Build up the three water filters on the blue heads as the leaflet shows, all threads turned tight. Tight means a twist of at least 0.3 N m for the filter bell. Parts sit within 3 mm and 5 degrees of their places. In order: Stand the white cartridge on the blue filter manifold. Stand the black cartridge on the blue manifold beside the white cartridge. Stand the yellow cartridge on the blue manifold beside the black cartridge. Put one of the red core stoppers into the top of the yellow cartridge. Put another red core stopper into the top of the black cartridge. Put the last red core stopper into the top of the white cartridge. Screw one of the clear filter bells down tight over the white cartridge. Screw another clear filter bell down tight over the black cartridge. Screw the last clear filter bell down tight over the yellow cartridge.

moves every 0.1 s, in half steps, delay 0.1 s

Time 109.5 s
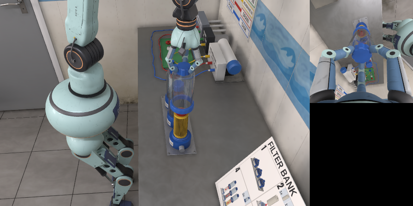C542 R519632437500600501425500566043t500472646i526514646m473516646e444552478

hold
hold
R499512499499500499500
R497532497
R496558498497500500500
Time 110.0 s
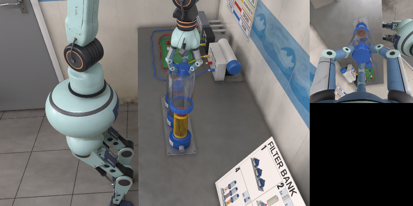C542 R519634437501600500425500566043t500472646i525515646m473516646e445552478

R499578499
R499582499
R500582500499500499500
R500580500
R499576501
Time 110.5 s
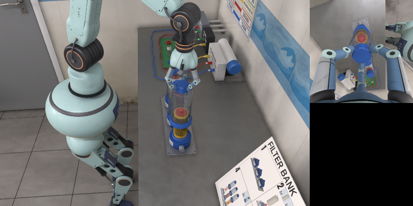C542 R519655437501600498425501566043t500472646i525515646m473516646e451554475

R499564501
R500550500
R500536500
R500524500
R500514500
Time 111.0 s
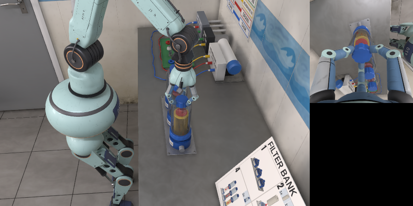C542 R519670437501600498425502566043t500472646i525515646m473516646e457556472

R500510500
hold
Rm529484485
hold
hold
R499498499500522500500
